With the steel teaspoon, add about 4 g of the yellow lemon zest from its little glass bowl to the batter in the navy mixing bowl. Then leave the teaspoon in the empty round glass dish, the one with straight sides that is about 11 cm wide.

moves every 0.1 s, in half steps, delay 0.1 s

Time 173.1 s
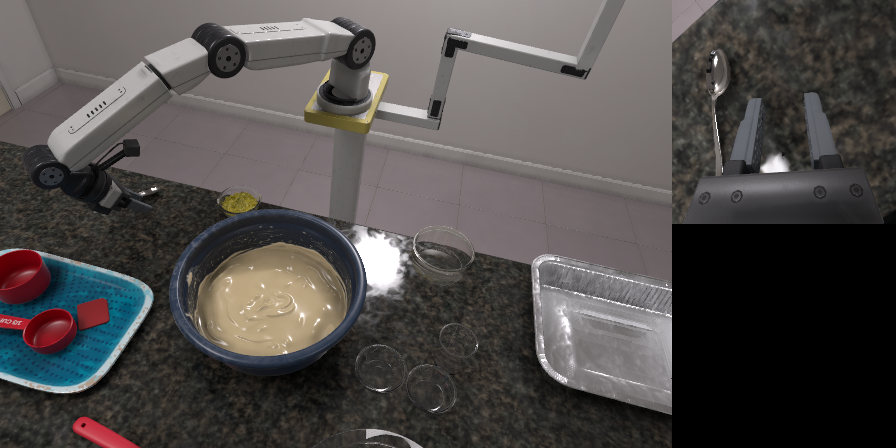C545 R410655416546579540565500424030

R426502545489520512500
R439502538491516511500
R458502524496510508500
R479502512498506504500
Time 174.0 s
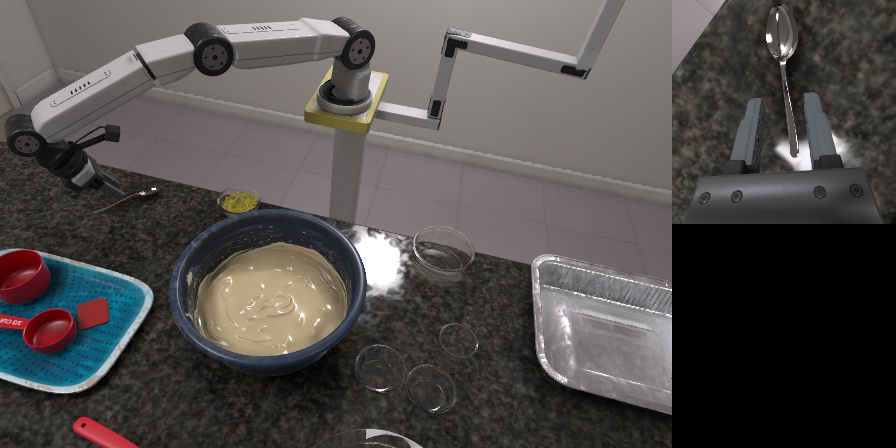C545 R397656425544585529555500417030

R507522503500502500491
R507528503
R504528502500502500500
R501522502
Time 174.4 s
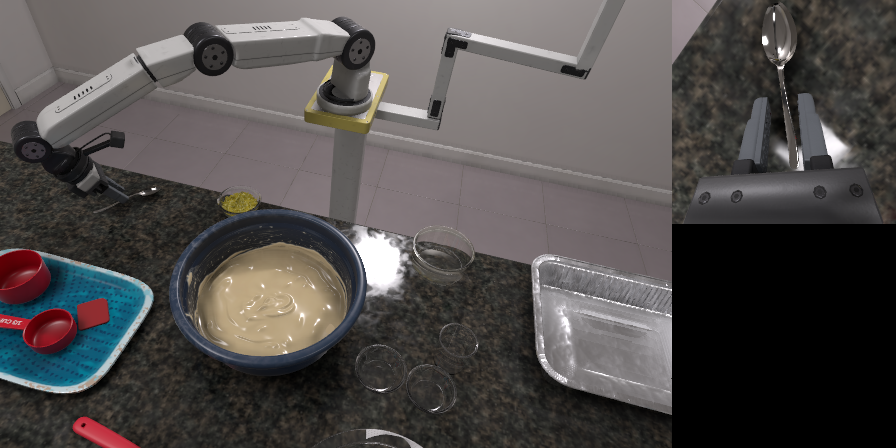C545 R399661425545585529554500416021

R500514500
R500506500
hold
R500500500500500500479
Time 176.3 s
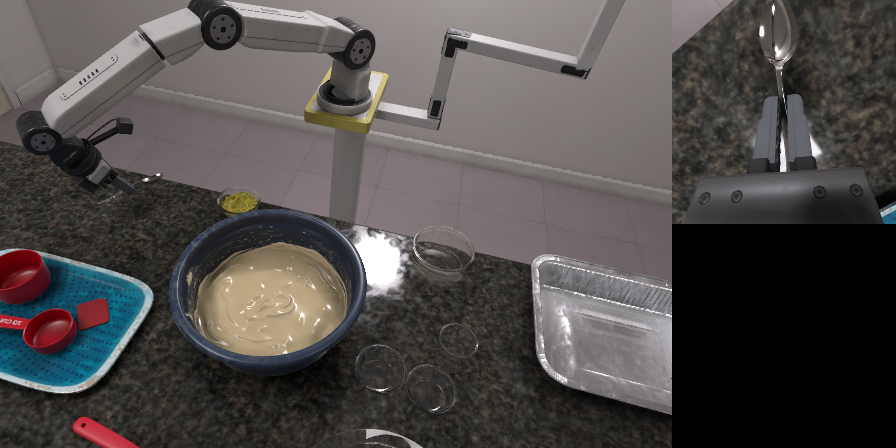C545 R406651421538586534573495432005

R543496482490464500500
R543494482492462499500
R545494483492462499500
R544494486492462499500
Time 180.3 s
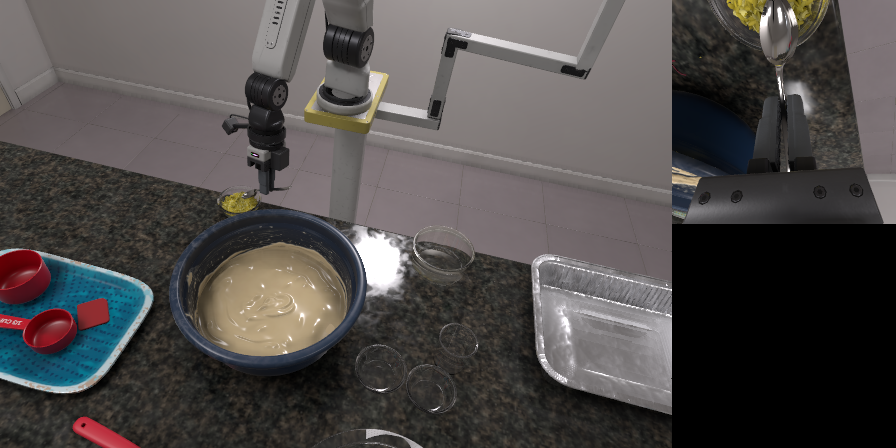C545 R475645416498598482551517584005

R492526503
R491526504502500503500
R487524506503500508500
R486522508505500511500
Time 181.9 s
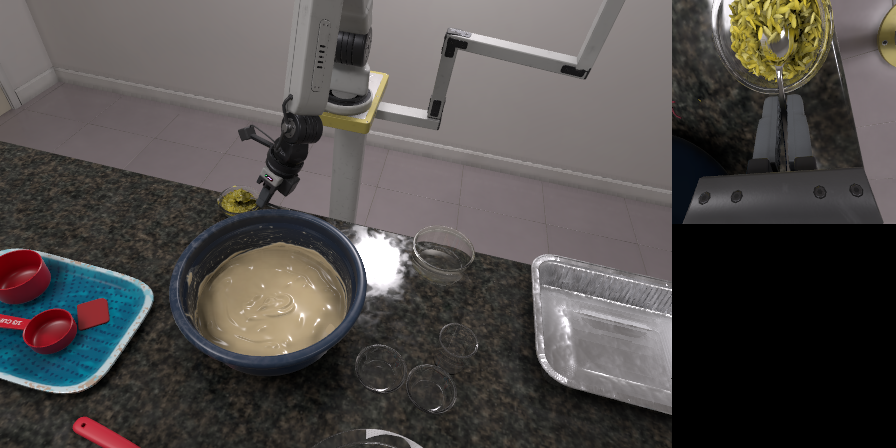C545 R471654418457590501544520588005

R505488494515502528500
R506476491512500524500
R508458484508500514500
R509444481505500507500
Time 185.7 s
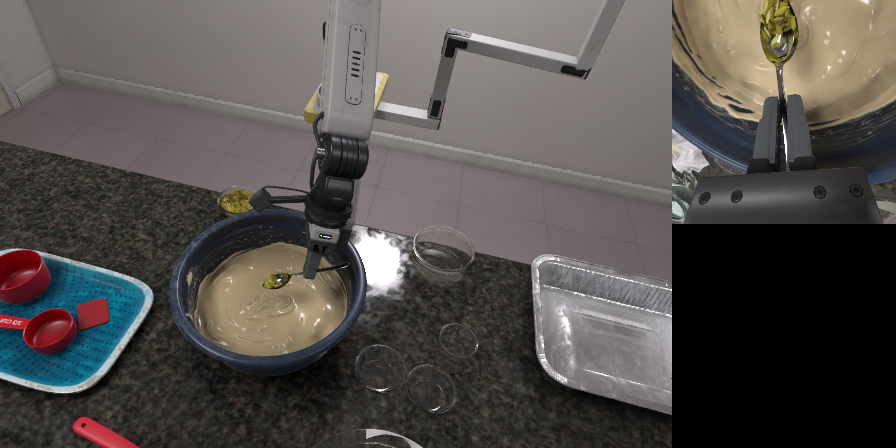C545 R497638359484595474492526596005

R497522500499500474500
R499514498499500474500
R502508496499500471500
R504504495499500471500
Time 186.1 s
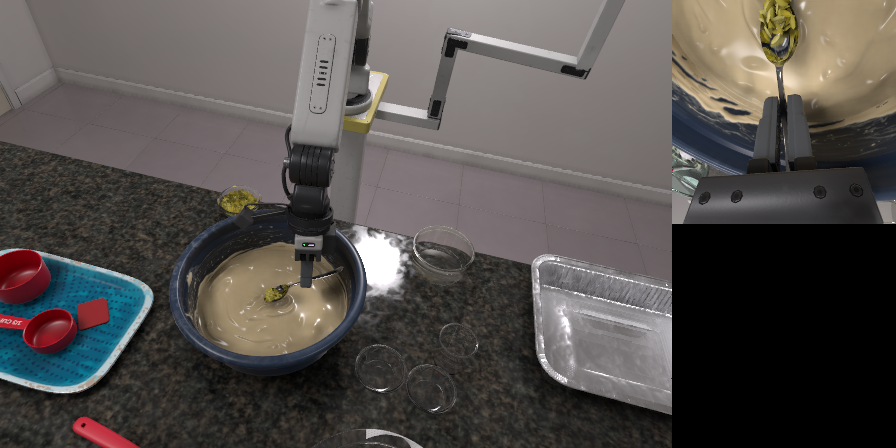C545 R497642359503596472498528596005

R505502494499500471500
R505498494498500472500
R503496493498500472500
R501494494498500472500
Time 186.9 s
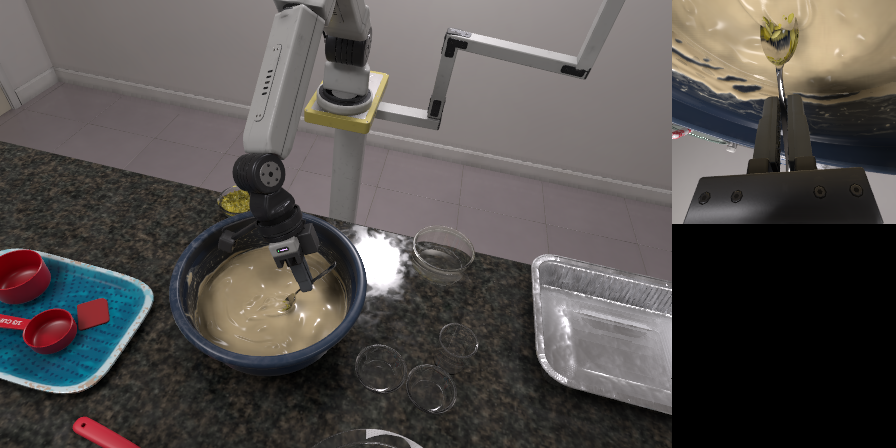C545 R498641357539587471509528596005

R498490494498500470500
R497490495499500467500
R492488496499500464500
R492486496500500466500
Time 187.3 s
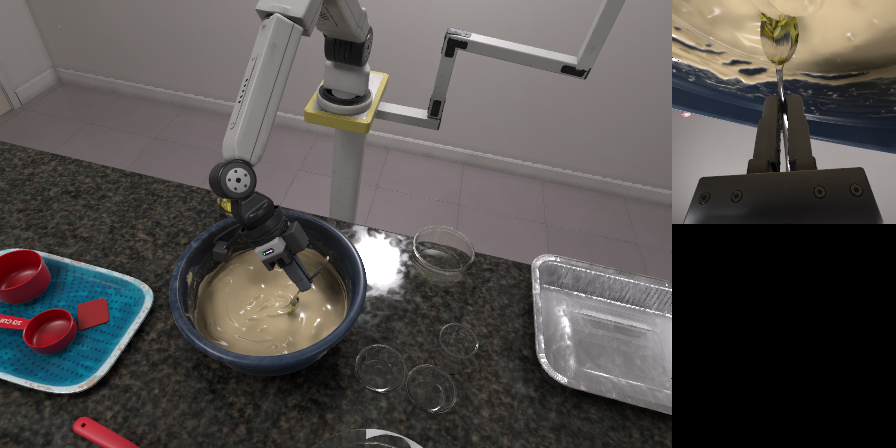C545 R497639356557576470515527595005

R492486496500500468500
R493482497498500477500
R496478498498498487500
R502474499500500497500
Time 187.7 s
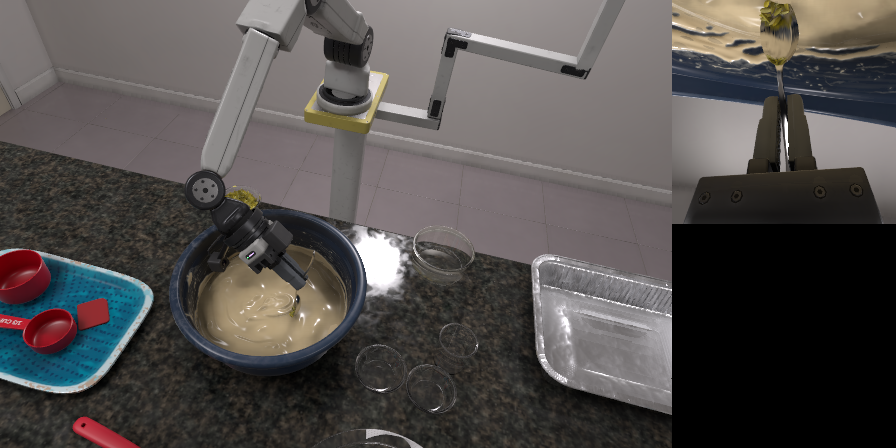C545 R496635355573561469520524595005

R503470500501500504500
R501468509502500513500
R497468517504500519500
R495468528504502527500
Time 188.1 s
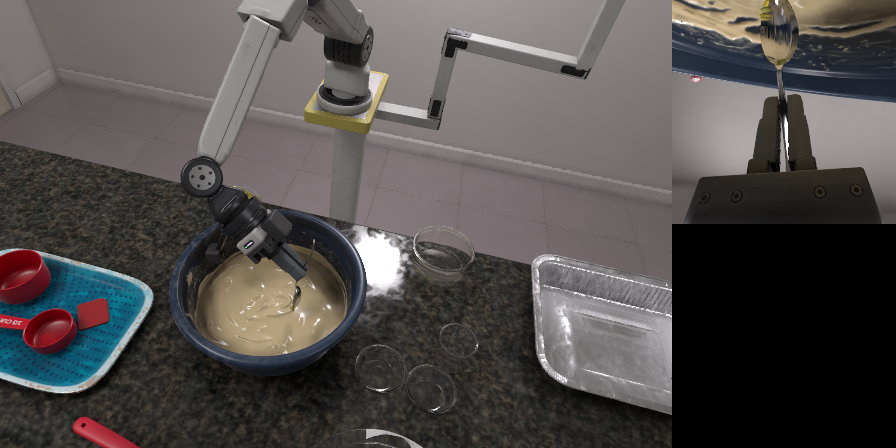C545 R496628356570565470519524595005

R491472536504502534500
R487472541505500538500
R486474542508500539500
R486476542508502539500
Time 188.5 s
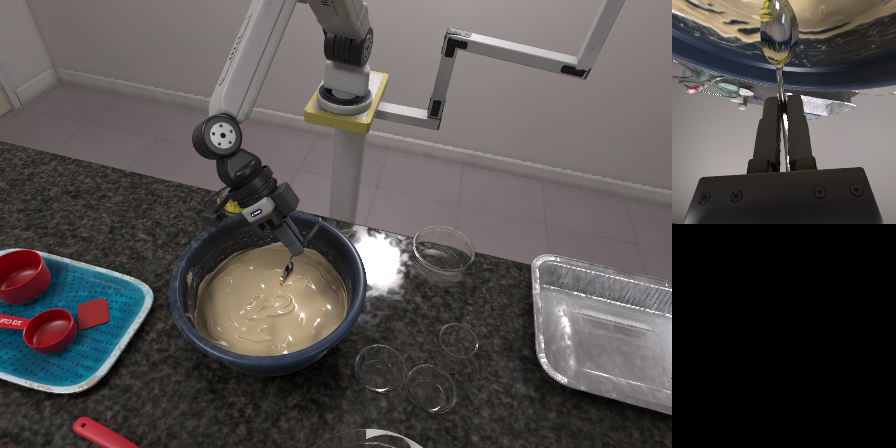C545 R494623362555578471515524596005

R487478541507502537500
R484480543507502537500
R482482547507502537500
R477490558507504534500
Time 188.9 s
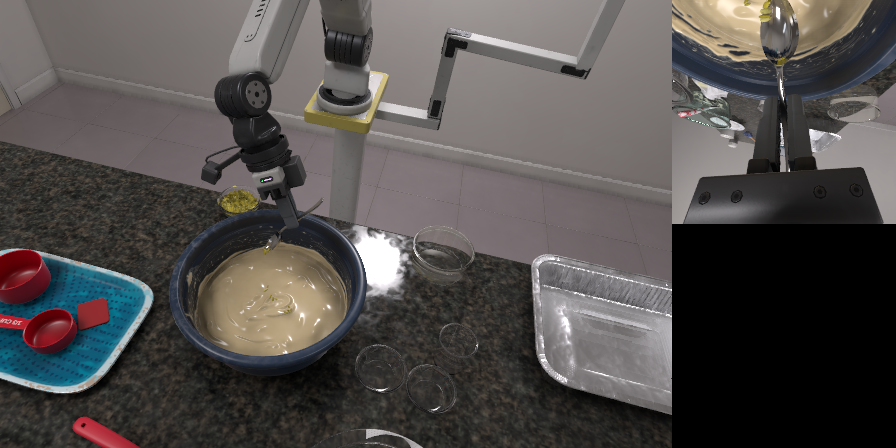C545 R491619371531592475510523597005

R471498570506506530500
R464508581507510527500
R460514589507512524500
R460528589507510520500
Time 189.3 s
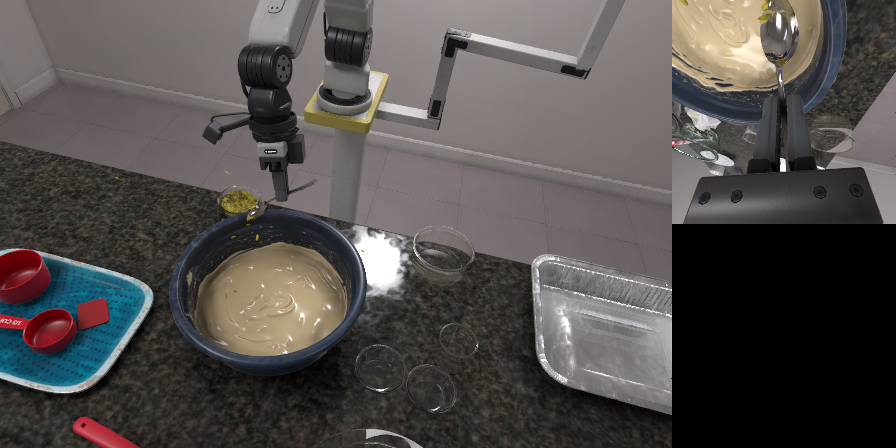C545 R485618385509597479509521597005

R462544585504510517500
R463560580503508515500
R466570573500508514500
R466574570502508513500
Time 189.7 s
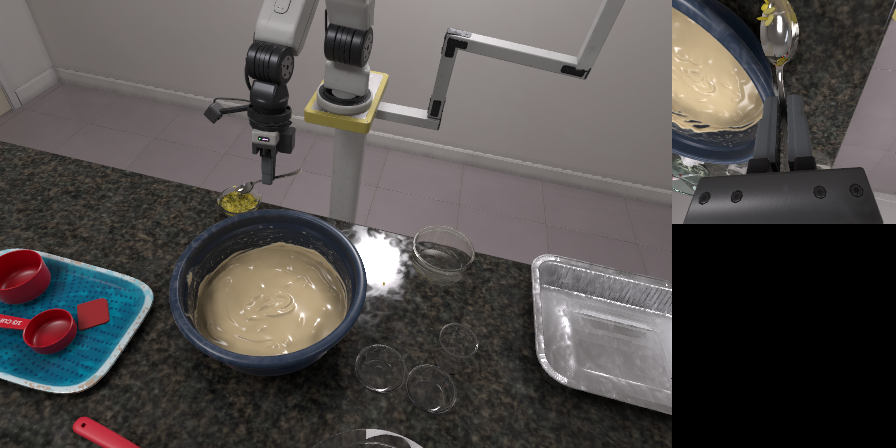C545 R477626403495598482514519597005

R468572569502506513500
R473558556501504509500
R483540539500504507500
R491522521
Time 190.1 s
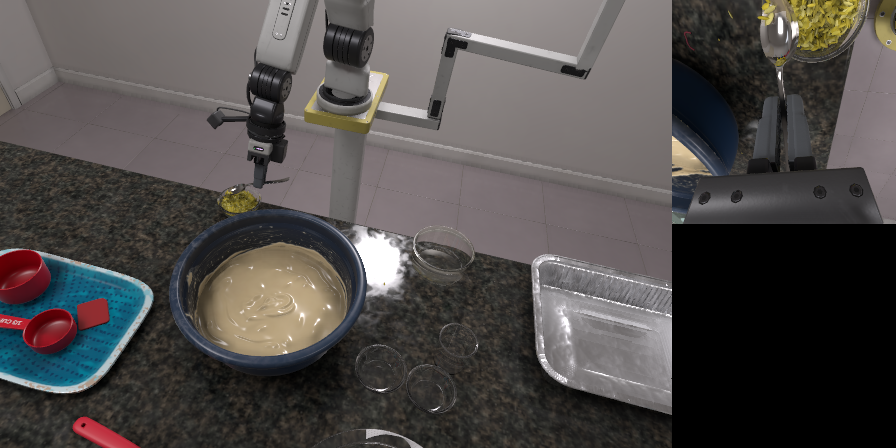C545 R470642417485597483517520597005

hold
hold
hold
hold
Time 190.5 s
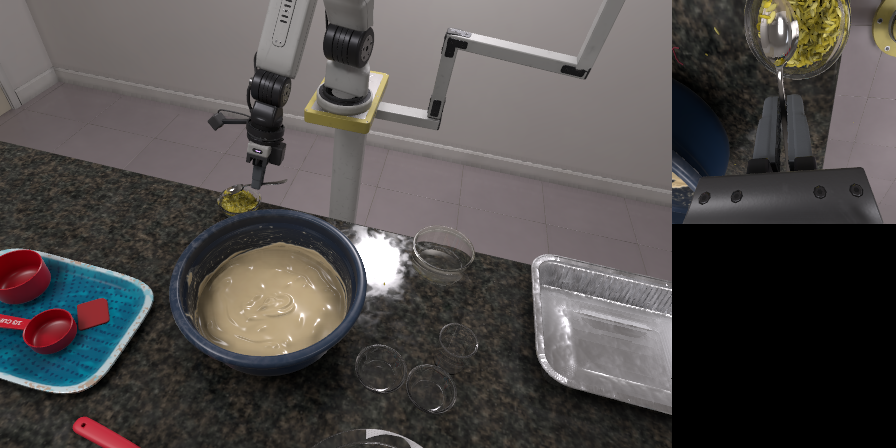C545 R470644419483597483517520597005

hold
hold
hold
hold
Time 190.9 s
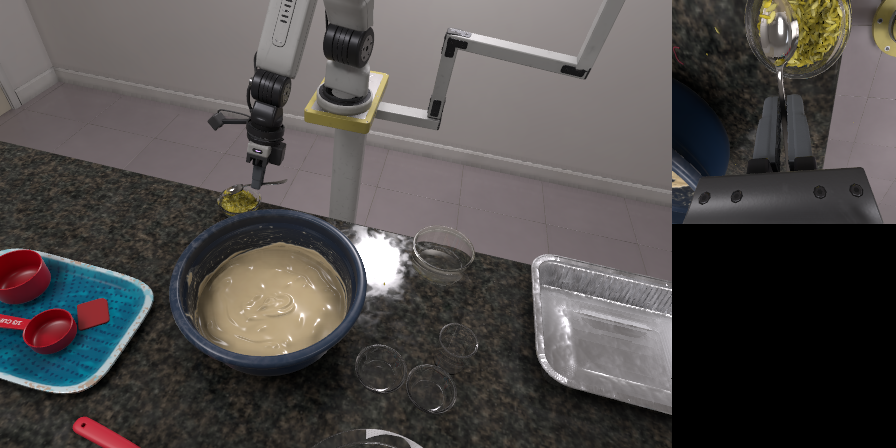C545 R470644419483597483517520597005

hold
hold
hold
hold
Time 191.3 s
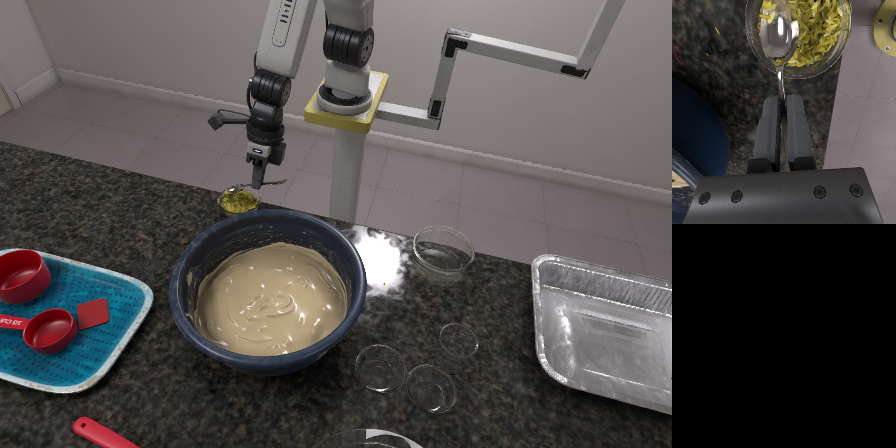C545 R470643419483597483517520597005

hold
hold
hold
hold
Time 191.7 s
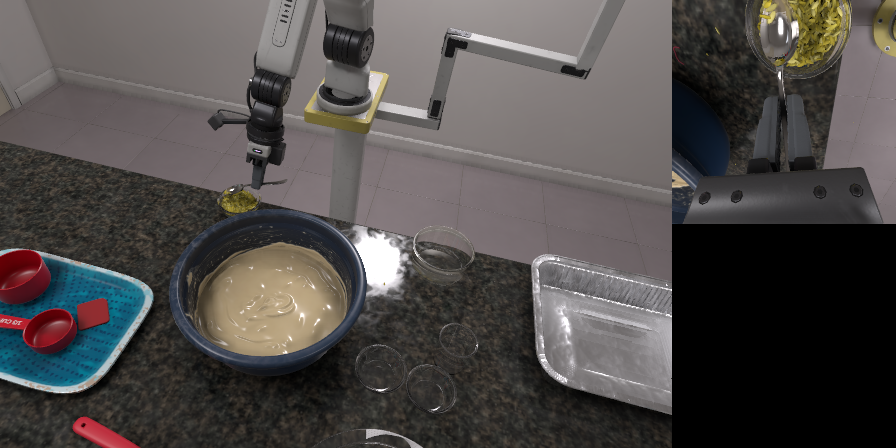C545 R470643419483597483517520597005

hold
hold
hold
hold
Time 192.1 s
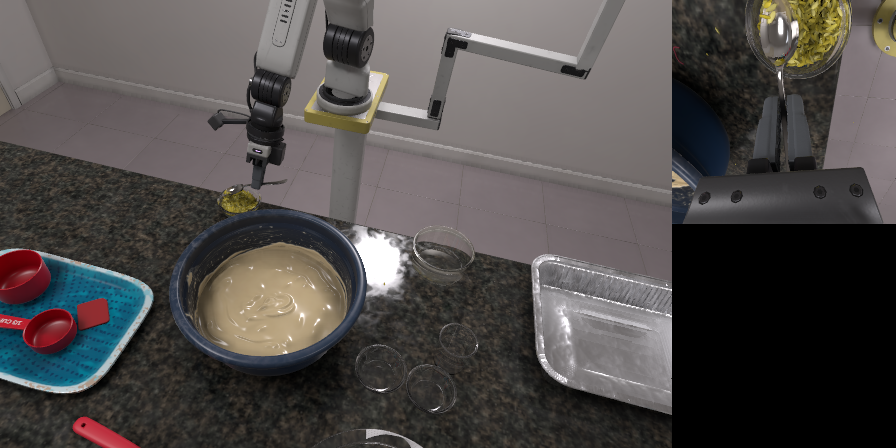C545 R470643419483597483517520597005

hold
hold
R507498500499500491500
R514496500499500481500
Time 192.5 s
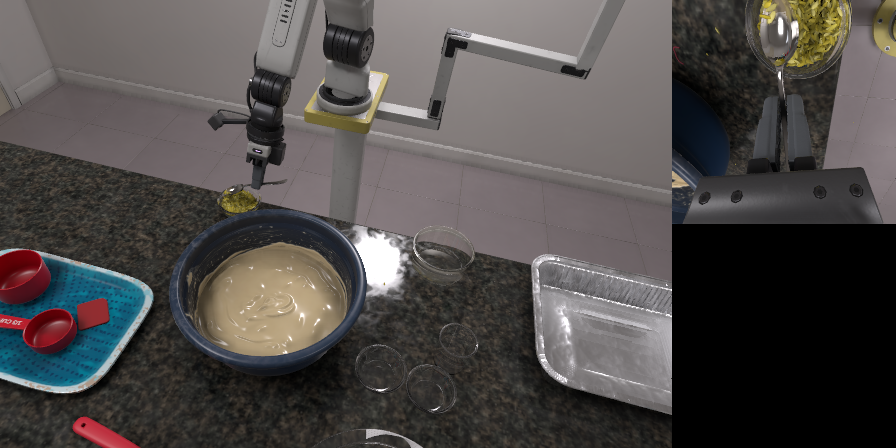C545 R470643419483597483517520597005

R519494499498500472500
R522494497496500466500
R524494496495500465500
R521498495495500465500
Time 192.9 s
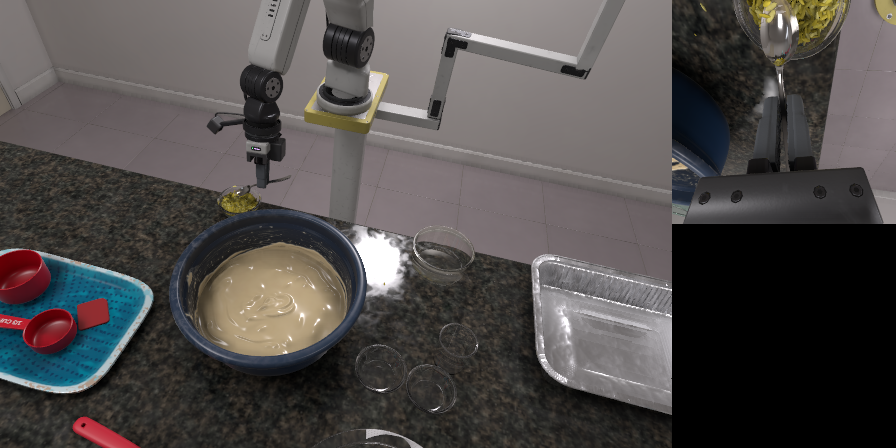C545 R473643419501598481521518596005

R513506498496500471500
R506516498497500478500
R500524500
R494528502500500500500
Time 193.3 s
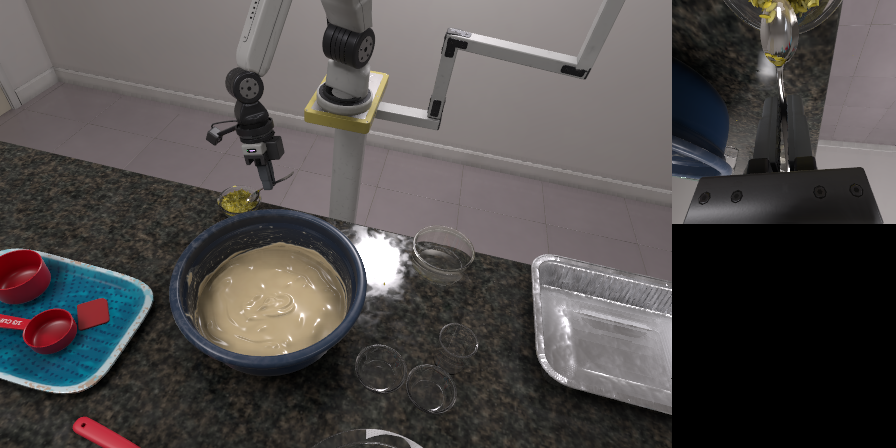C545 R476644418523595478525516596005

R491528501501500509500
R490524500503500515500
R488520501504500519500
R487516502503500522500
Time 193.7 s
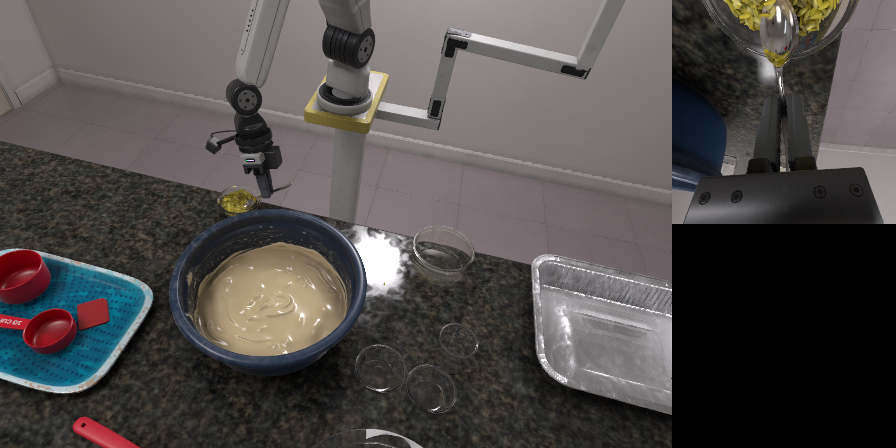C545 R474650418516597479523517596005

R485514503503500525500
R484514502503500525500
R486512500502500523500
R487508502502500520500
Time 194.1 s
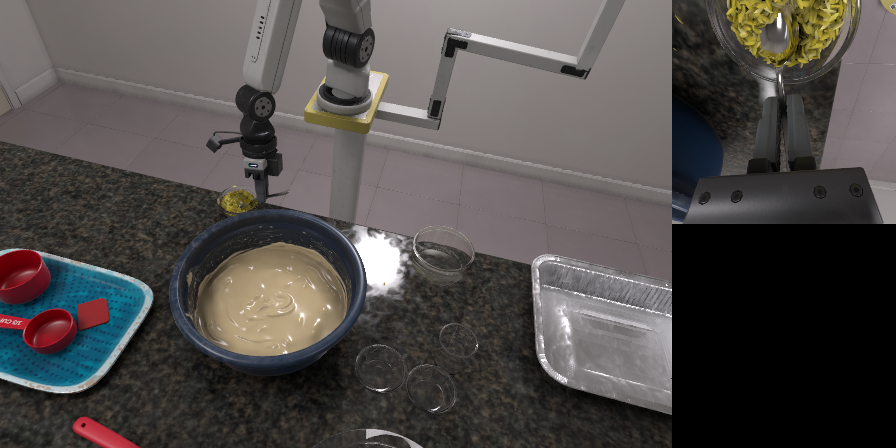C545 R472652419501598481521518596005

R491504501502500520500
R496502501503500518500
R500500500502500516500
R503498500500500514500
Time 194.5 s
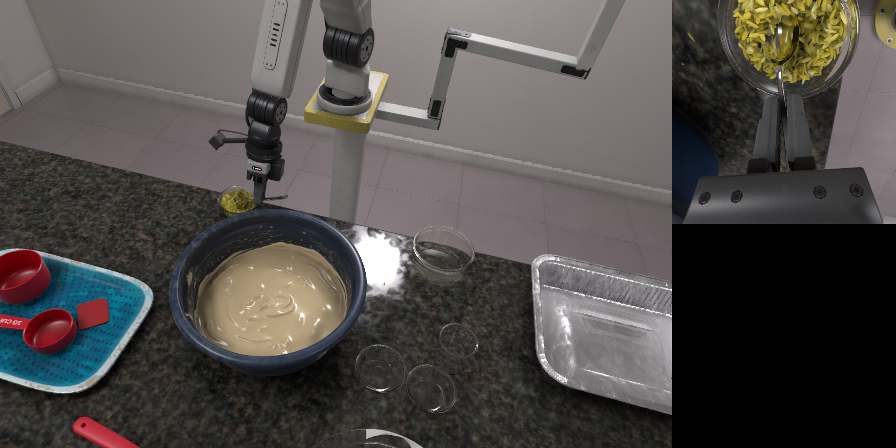C545 R470654419486598483517519597005

R504498499502500513500
R504498499502502513500
R504500499502502513500
R506502501502500516500
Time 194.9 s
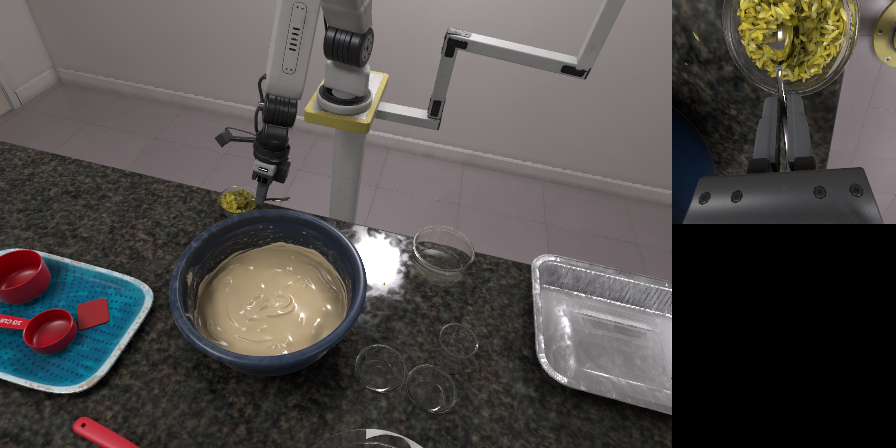C545 R471653419476596484516520597005

R507502500503500518500
R506500498503500518500
R506500498502500520500
R507502500504500529500
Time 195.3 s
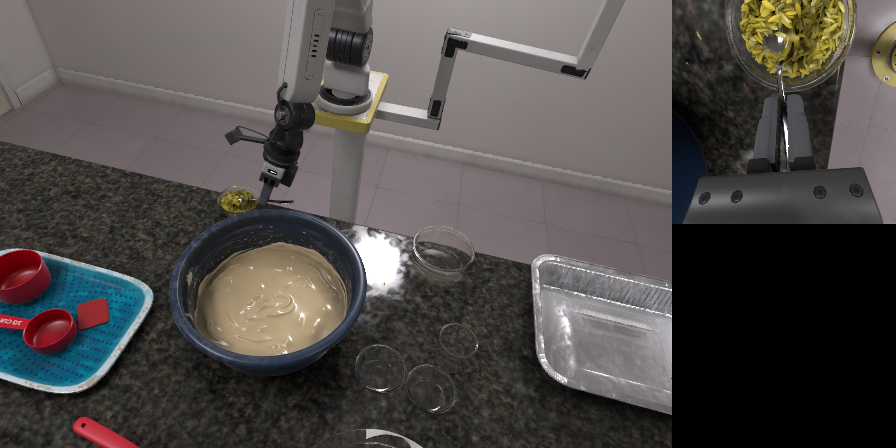C545 R472653419464592486513520597005

R506498498503500535500
R504490495503500535500
R504478492502500528500
R508462487502502516500
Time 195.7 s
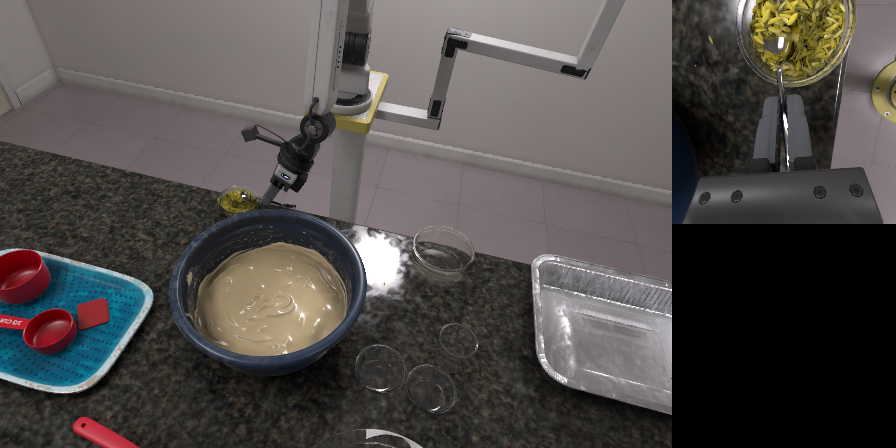C545 R473652418444582488508520598005

R509450481501502509500
R509442479
R510438476501498502500
R514438471
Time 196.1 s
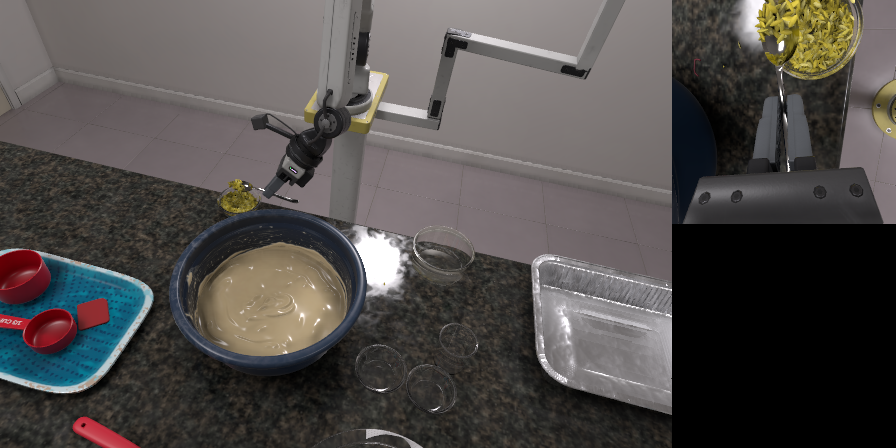C545 R475642414439578489508520598005

R518444463500494500500
R522452455500490500500
R528462446500488500500
R531474436500488500500
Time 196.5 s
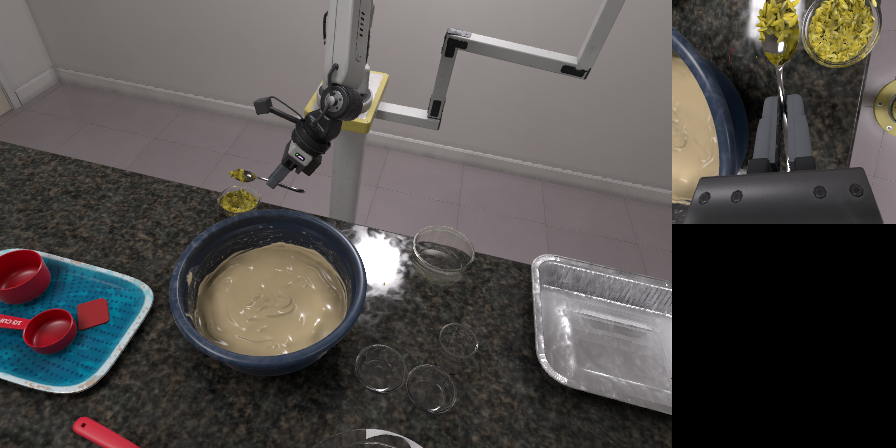C545 R478631408439578487503519598005

R533486428499488498500
R534494420499490496500
R535498414499490496500
R537500413499490496500
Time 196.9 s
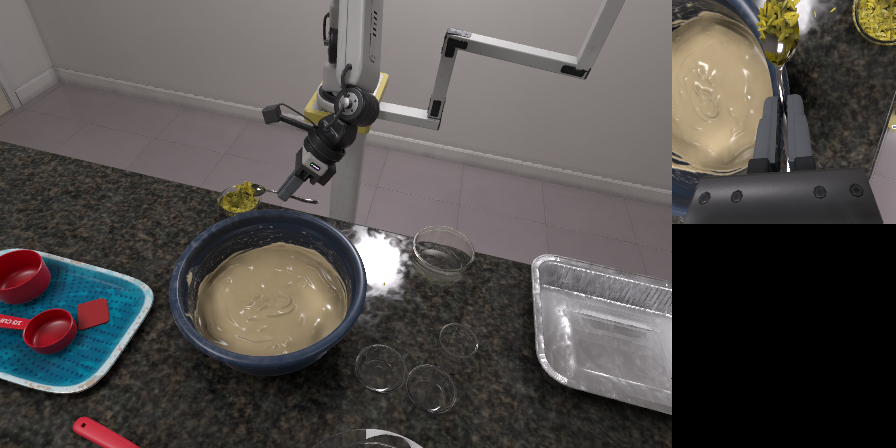C545 R486628391442580481495519598005

R535500414499488496500
R534500417501488494500
R533500418501490494500
R531500422499490496500
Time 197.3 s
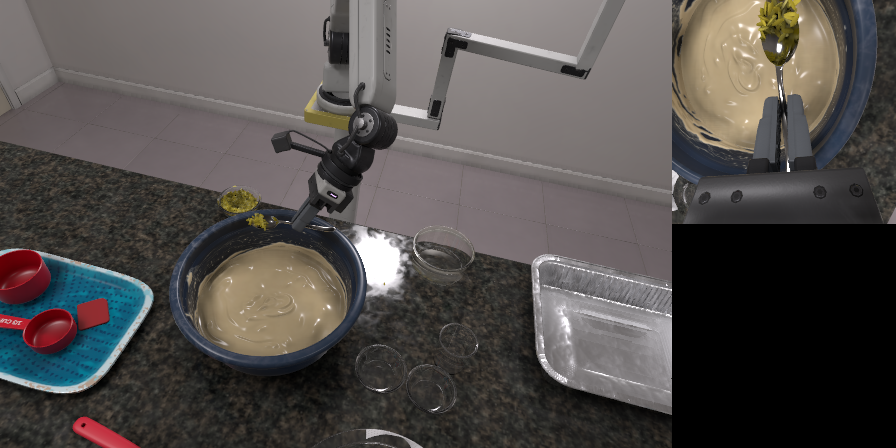C545 R493628373447582477488519597005

R526500433499492496500
R520500452
R514498471499496498500
hold
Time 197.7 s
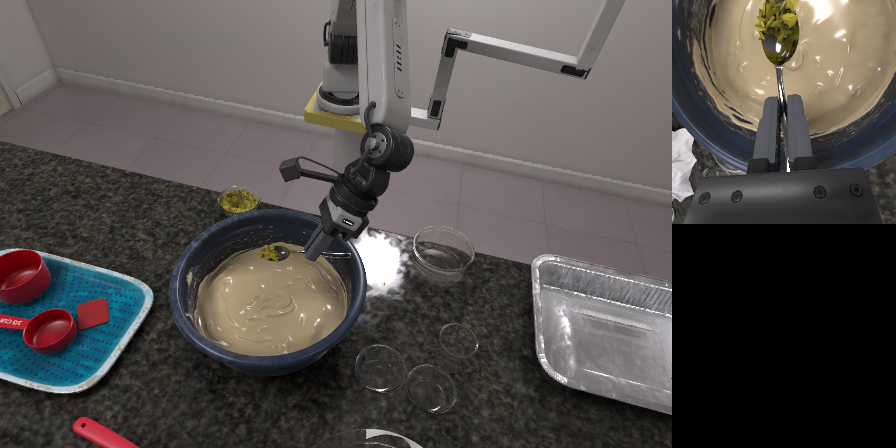C545 R498628361450583475484519597005

R500500497
hold
hold
hold
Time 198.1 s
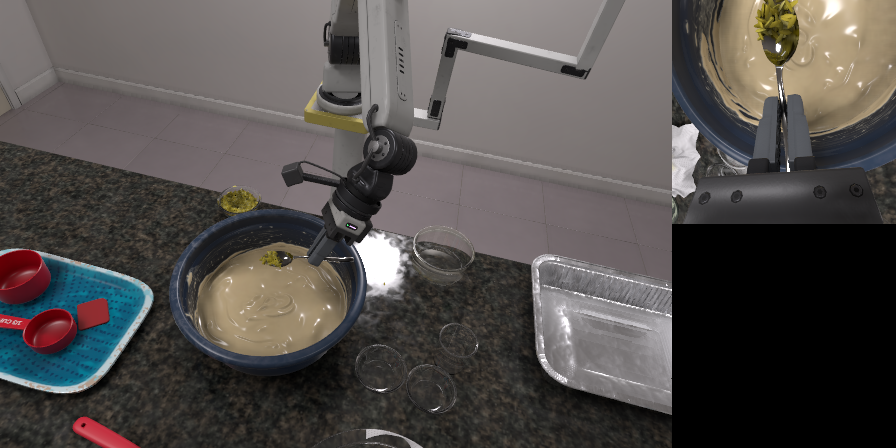C545 R499628360450583474483520596005

R500500500
hold
hold
hold
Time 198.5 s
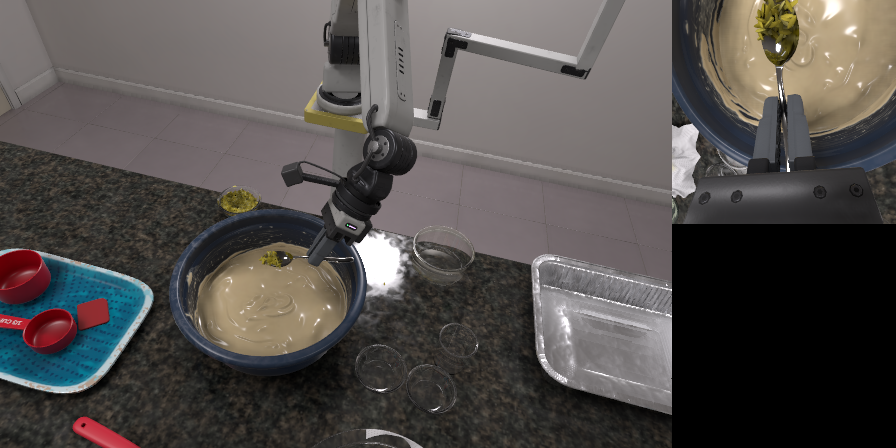C545 R499628360450583474483520597005

hold
hold
hold
hold
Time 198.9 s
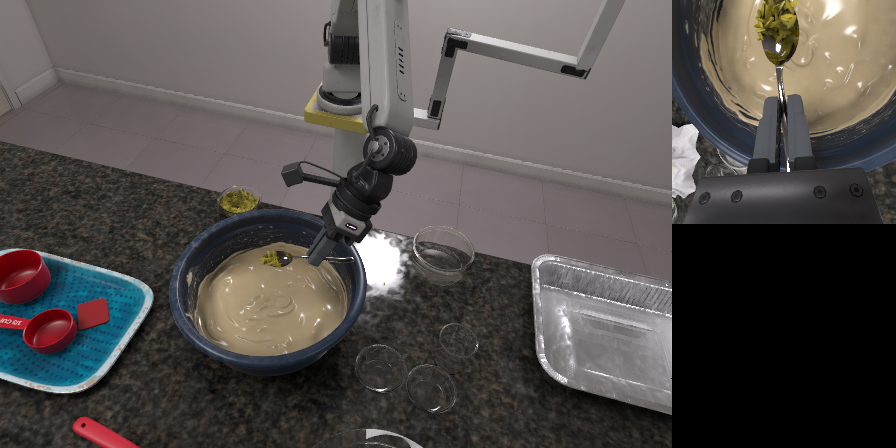C545 R499628360450583474483520597005

hold
hold
hold
hold
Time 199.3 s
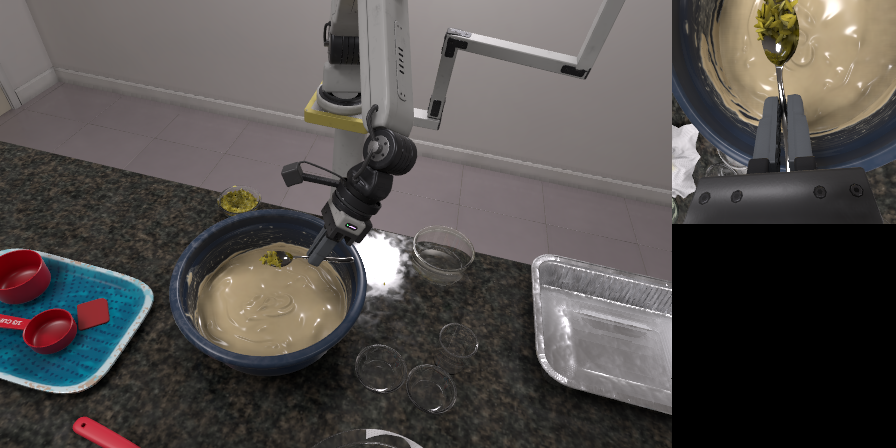C545 R499628360450583474483520597005

hold
R500508500499500491500
R498516501499500481500
R496524501499500471500
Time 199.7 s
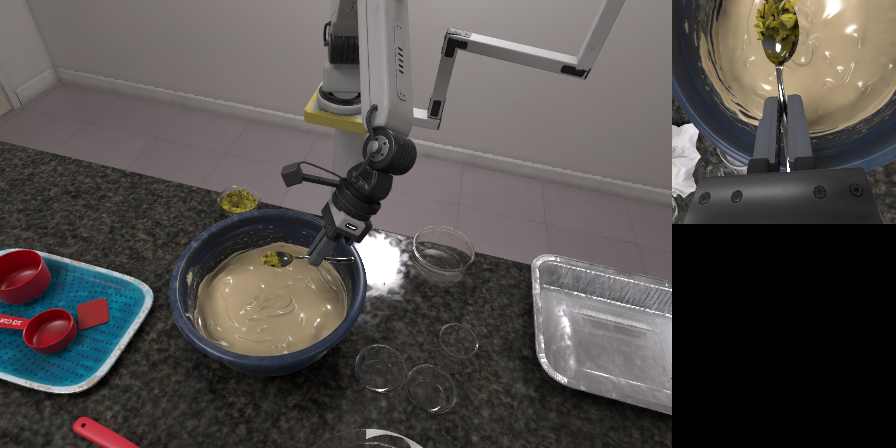C545 R498629360454585474484521596005

R494528499500500466500
R494532499499500464500
R494534499499500467500
R496534501498500470500
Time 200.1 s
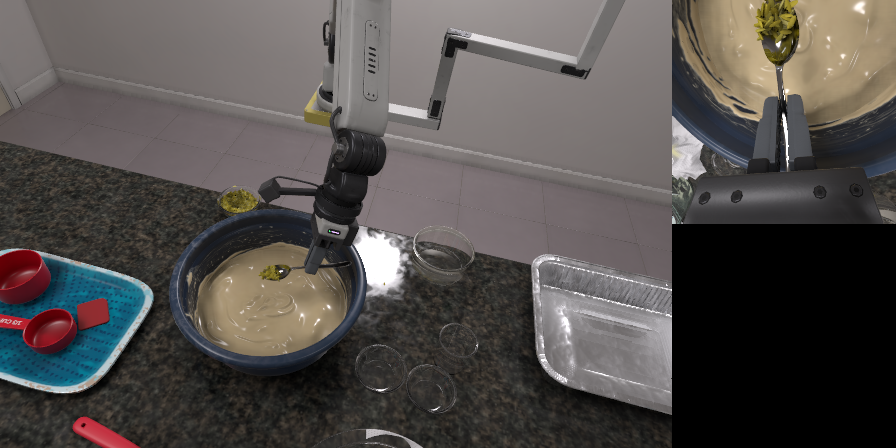C545 R498635360475593473490525596005

R496532501499500471500
R494526499499500474500
R496520498499500474500
R498512497499500474500
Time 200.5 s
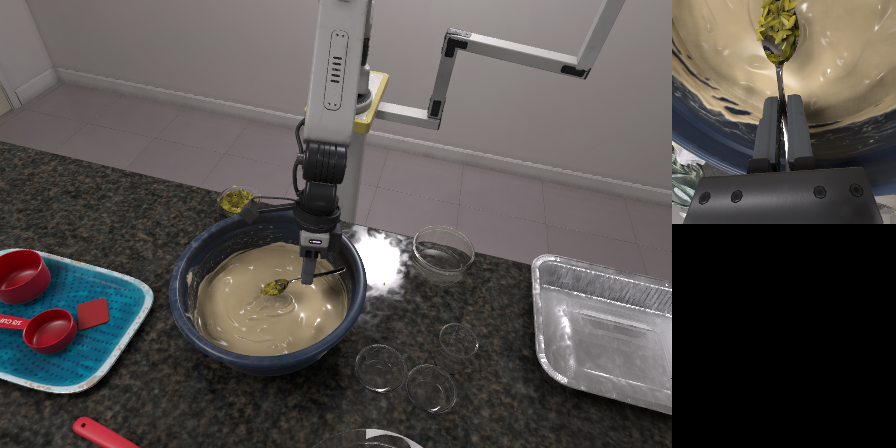C545 R497641360492596473494527596005

R502506496500500473500
R504504495500500473500
R505502494498500472500
R505498494498500472500
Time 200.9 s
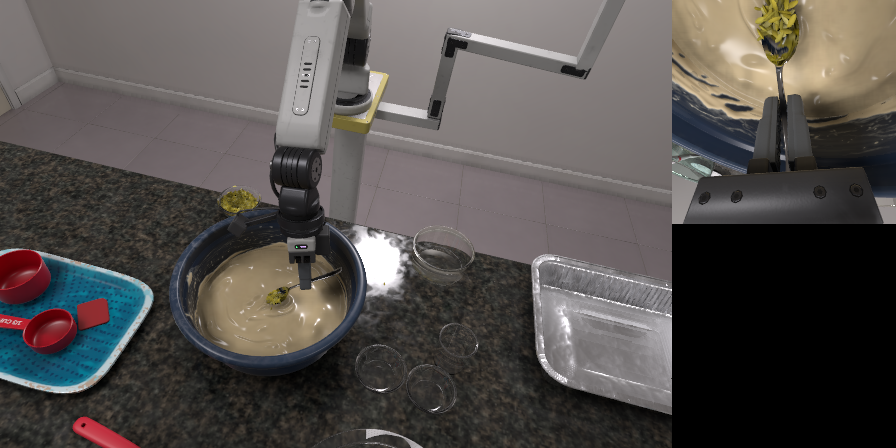C545 R497642359511596472500528596005

R504496495499500471500
R503494493499500471500
R501492494498500472500
R501490494499500474500
